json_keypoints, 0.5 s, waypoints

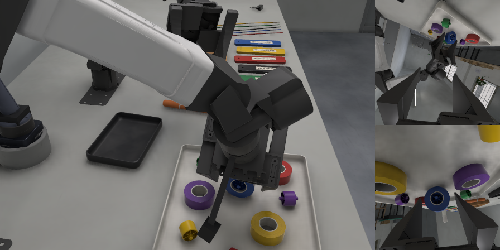R 428 -52 34, 9 64 -77, -99 14 0, 75. L 340 98 159, 30 -91 -29, 93 35 -12, 75. Camera 418 -519 464, -14 81 -56, 99 16 0
{"right": {"points": [416.7, -128.8, 125.9, 474.7, -59.0, 34.2, 380.6, -45.9, 33.8]}, "left": {"points": [304.0, 207.2, 193.4, 384.5, 114.8, 153.0, 296.2, 81.7, 164.4]}}

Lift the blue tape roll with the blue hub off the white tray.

{"right": {"points": [417.7, -126.5, 124.6, 461.0, -54.8, 32.6, 395.9, -45.9, 32.3]}, "left": {"points": [303.9, 207.2, 193.4, 384.6, 114.9, 153.0, 296.3, 81.7, 164.3]}}
